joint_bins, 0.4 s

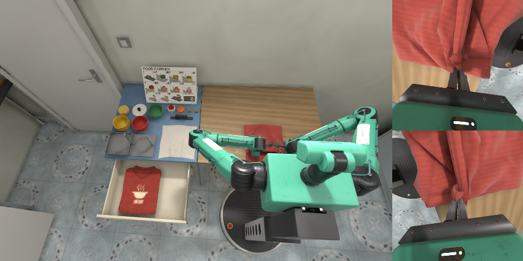R joints 82 27 -125 129 47 -71 25, 363 -101 253, 19 0 -98, 98 0 19, 3. L joints 53 38 -95 129 39 -89 4, 369 109 253, 20 0 -98, -98 -1 -20, 4. Torso joints 746. Base. Camera -183 401 1625, 45 7 -89, 6 -100 -5

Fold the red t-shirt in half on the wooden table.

114 122 118 134 93 112 150 0 117 126 114 134 92 123 141 0 128 128 128 128
